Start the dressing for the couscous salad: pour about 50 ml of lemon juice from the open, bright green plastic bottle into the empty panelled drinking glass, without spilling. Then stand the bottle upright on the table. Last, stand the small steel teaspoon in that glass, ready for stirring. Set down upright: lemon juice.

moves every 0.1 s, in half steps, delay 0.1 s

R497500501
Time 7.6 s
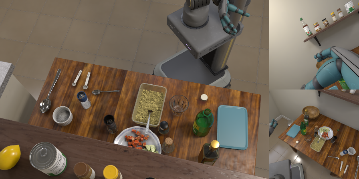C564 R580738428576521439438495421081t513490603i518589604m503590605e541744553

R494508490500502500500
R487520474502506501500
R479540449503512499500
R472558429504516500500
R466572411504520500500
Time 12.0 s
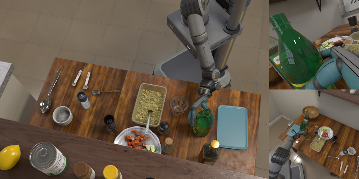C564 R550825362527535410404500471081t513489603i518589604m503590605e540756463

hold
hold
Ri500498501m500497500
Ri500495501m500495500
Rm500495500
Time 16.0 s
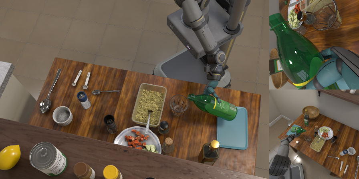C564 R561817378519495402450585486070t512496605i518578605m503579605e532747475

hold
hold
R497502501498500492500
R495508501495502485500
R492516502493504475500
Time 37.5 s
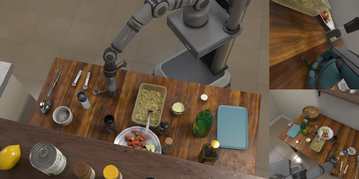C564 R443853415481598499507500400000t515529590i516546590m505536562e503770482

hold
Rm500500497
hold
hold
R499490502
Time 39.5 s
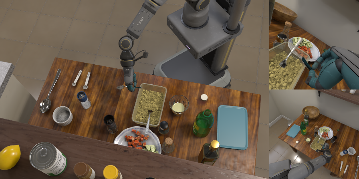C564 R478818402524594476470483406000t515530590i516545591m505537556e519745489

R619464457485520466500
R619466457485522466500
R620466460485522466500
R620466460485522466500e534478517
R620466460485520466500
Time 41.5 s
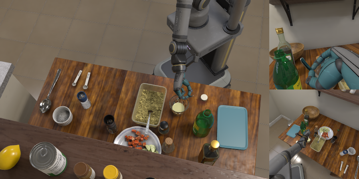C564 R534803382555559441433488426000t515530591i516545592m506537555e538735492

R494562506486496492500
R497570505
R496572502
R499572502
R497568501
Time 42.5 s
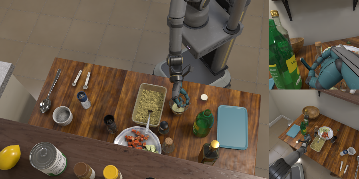C564 R534827383558553438434486426000t515530591i516545592m506537555e528746479

hold
hold
hold
hold
hold
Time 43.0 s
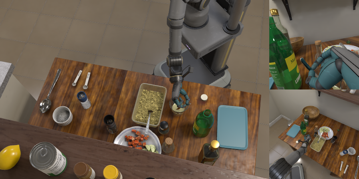C564 R534827383558553438434486426000t515530591i516545592m506537555e528746479

R496498502
hold
hold
hold
hold
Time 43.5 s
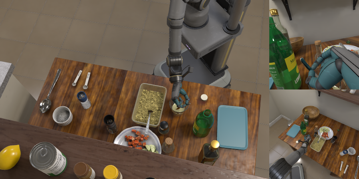C564 R533827383558553438434486426000t515530591i516545592m506537555e528746479

Rt500502499i500499499
Rt501500500i500499500
Rt500499500i500501500
Rt500498500i500502500
Rt500497500i500503500
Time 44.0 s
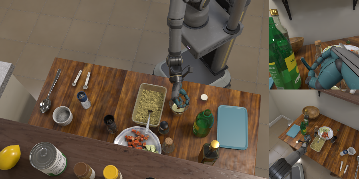C564 R533827383558553438434486426000t515529591i516546592m506537555e528746479

Rt500497500i500504500
Rt500492501i499510500m500499503
Rt499491501i498511500m500500505
Rt499494500m500500505
Rt499497499m500500504
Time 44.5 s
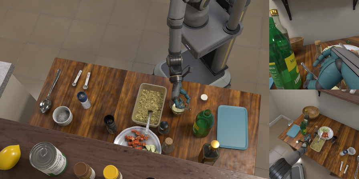C564 R533827383558553438434486426014t514520592i514557592m506537559e528746479

Rm500500503
Rt500500499
hold
hold
R493480508t499495500i499505499
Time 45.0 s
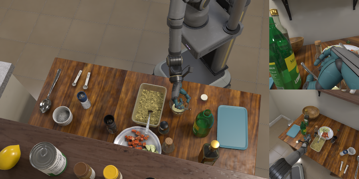C564 R533827383558553438434486426015t514520590i514559592m505537562e528746479

R484460516t498489501i499511499
R476434526t499486506i499516506
R470418531t500484511i499517513
R468402535t500484512i500517512
R465390537t501483507i500512506
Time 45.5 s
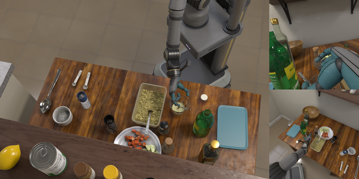C564 R530816387558553438434486426041t513504599i512578601m505537562e530741486

R466388536i501506501
R468394535t500494500i500504499
R472412528
R479434520t499499500
R487460511
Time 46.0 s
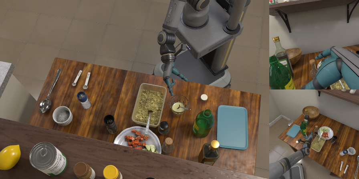C564 R523794394558554438434486426061t513489603i513589604m505537562e542732501

R494480506
hold
hold
hold
hold
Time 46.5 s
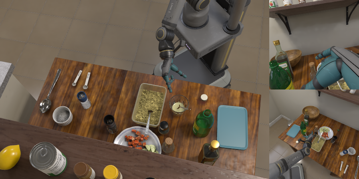C564 R523792394558553438434486426061t512489603i513589603m505537562e543731502

hold
hold
hold
hold
hold
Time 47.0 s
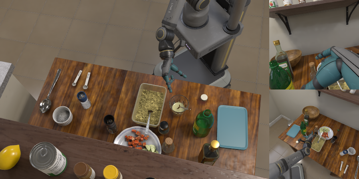C564 R523792394558553438434486426061t512489603i513589603m505537562e543731502

hold
hold
hold
hold
hold
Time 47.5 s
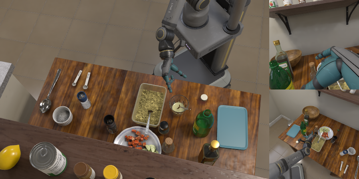C564 R523792394558553438434486426061t512489603i513589603m505537562e543731502

hold
hold
hold
hold
hold
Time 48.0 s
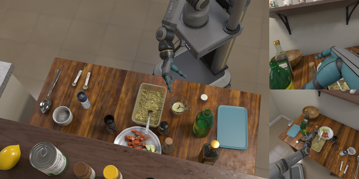C564 R523792394558553438434486426061t512489603i513589603m505537562e543731502

done
